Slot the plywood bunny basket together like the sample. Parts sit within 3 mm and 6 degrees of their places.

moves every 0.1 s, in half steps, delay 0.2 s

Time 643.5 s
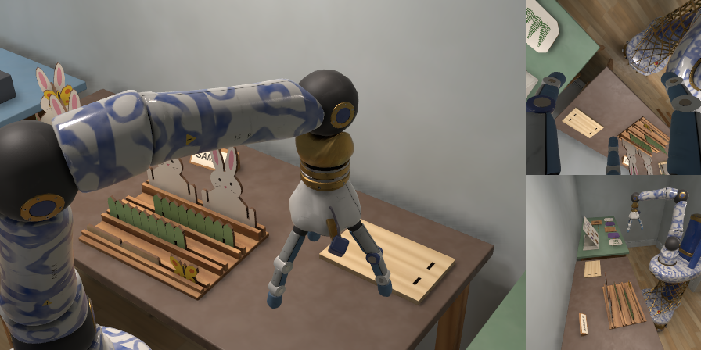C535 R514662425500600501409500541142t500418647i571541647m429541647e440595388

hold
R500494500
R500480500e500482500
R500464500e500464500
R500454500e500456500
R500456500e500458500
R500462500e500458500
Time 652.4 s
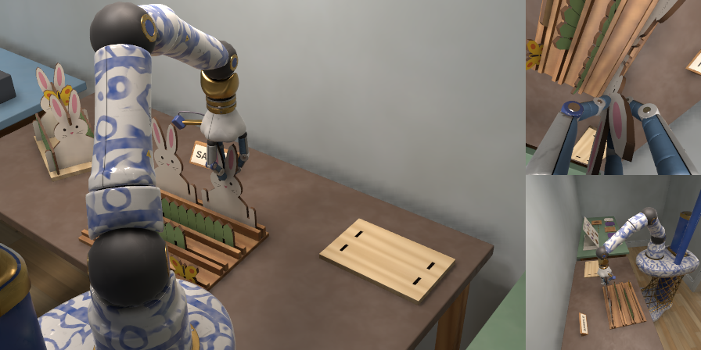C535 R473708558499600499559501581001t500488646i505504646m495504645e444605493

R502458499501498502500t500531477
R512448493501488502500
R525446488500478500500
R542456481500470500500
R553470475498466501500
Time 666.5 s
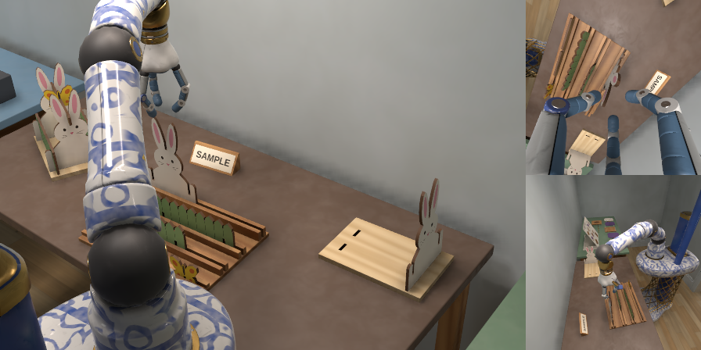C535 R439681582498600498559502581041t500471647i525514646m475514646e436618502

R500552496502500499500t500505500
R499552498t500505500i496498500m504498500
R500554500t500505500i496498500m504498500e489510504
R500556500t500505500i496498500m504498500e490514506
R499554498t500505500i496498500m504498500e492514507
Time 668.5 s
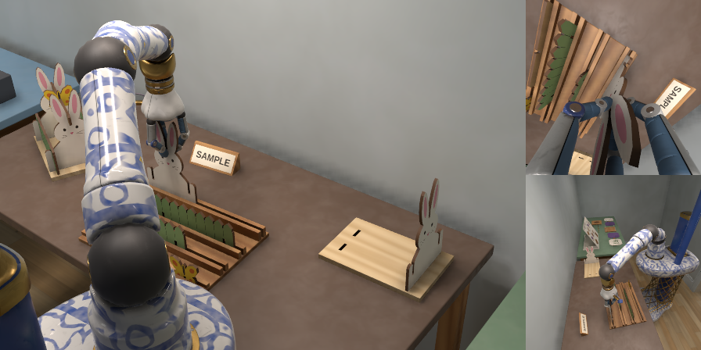C535 R439708582498600499559502581001t500491645i505507643m495507644e433623504

R502458499500498500500m531479468
R510446494500488500500
R525446488500476500500
R540458482500468500500
R551470476500464500500
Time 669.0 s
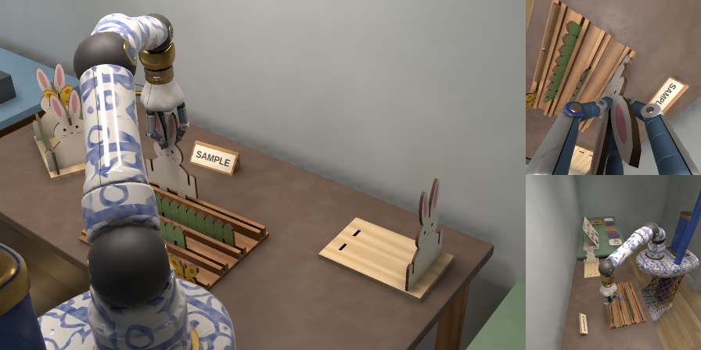C535 R441699581498600499554501584001t500491646i505507643m495507644e435617502

R557480475500462500500
R561486473497462499500
R561490473497462499500
R559492474500464500500
R561494473500464500500
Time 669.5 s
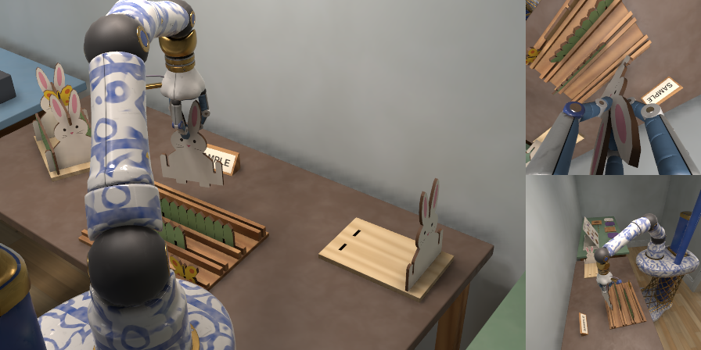C535 R454693575499600499526501597001t500491646i505507643m495507644e441611498

R561496473500462500500
R561496473500462500500
R560496471500462500500
R561498473499462498500
R561500473497464499500
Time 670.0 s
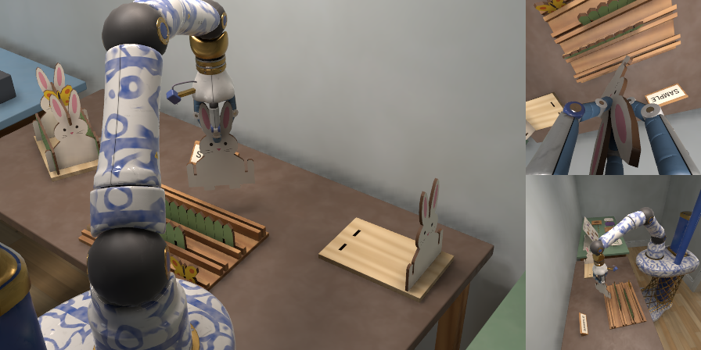C535 R471692567499600499488501599001t500491646i505507643m495507644e451604493

R561500473498464501500e526494490
R561502473500462500500
R561502473500462500500
R561500473500462500500
R561500473500462500500
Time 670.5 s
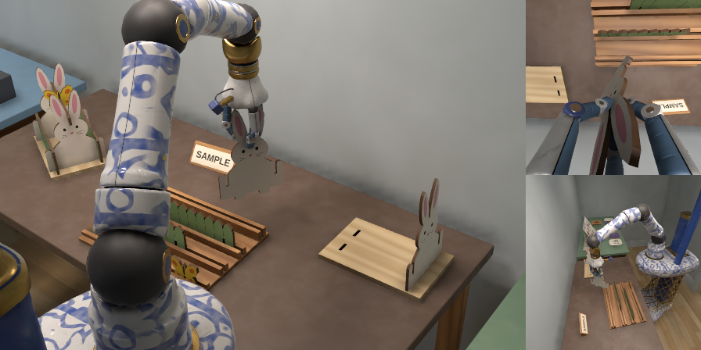C535 R486692561500600499458501591001t500491646i505507643m495507644e458603490

R561502473500462500500
R561504473500464500500
R562504472500466500500
R569504468500474500500
R578506463500486500500
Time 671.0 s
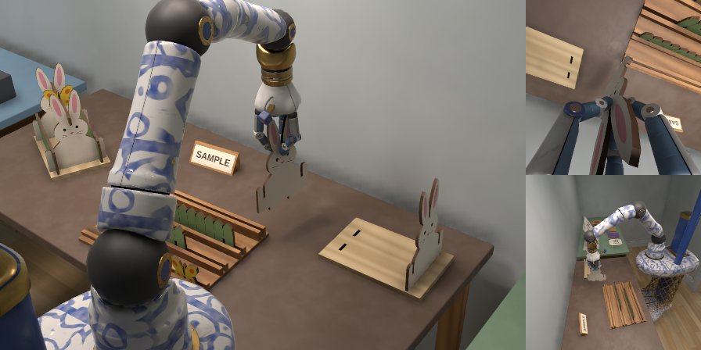C535 R504693553501600499427501568001t500491646i505507643m495507644e469601486

R588510460
R594514459
R587520463
R569524468
R542518481
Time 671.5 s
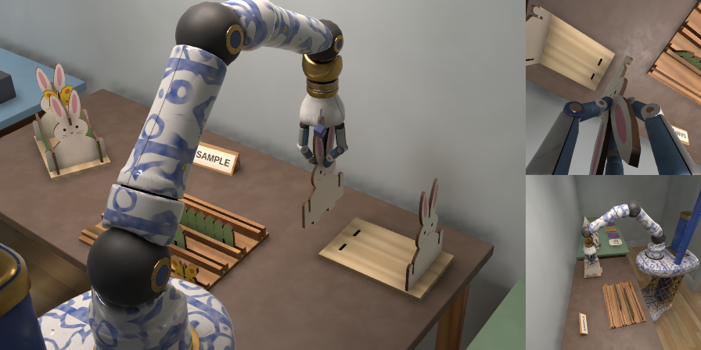C535 R527696543501600499421501561001t500491646i504507643m495506644e481605484

R518512492
R503508498
hold
R500500500
hold
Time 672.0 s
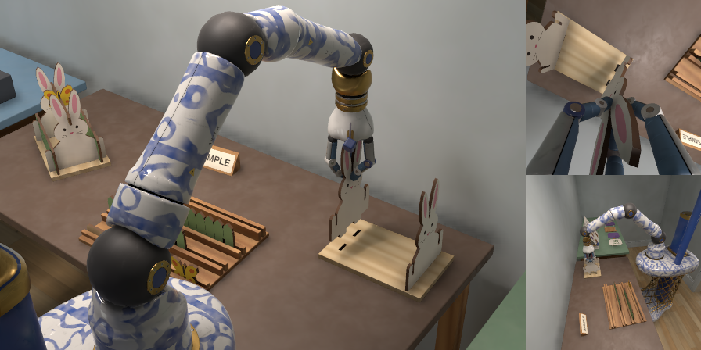C535 R535700539501600499421501561001t500491646i504507643m495507644e484607484

R500500500500498500500
hold
hold
R500506500e495502507
R499514503
R499520503
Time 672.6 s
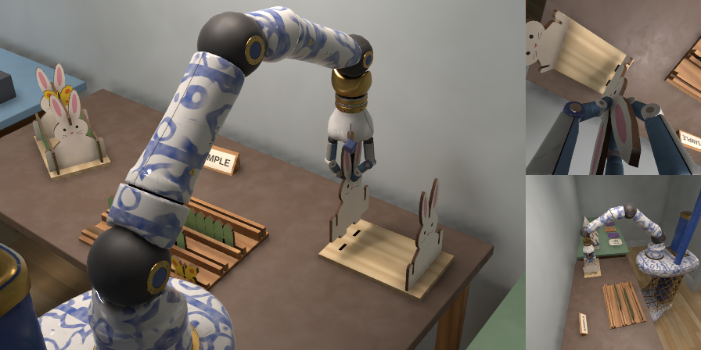C535 R535700539501600499420501560001t500491646i504507643m495507644e484607484

R499520503
R500516500
R502512499
R502508499
hold
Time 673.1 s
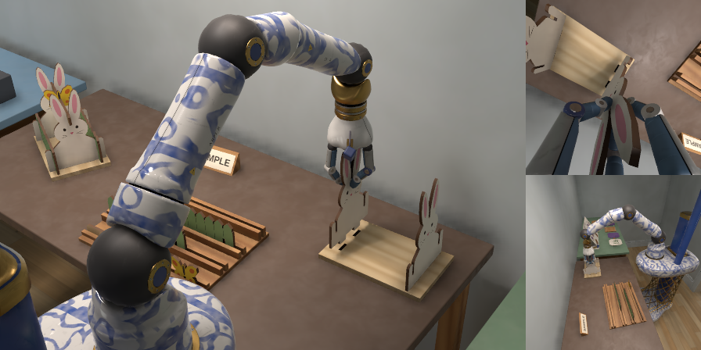C535 R535705540501600499420501560001t500491646i504507643m495507644e484609486

R500500500
hold
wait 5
R502502499
R502504499
R501506497
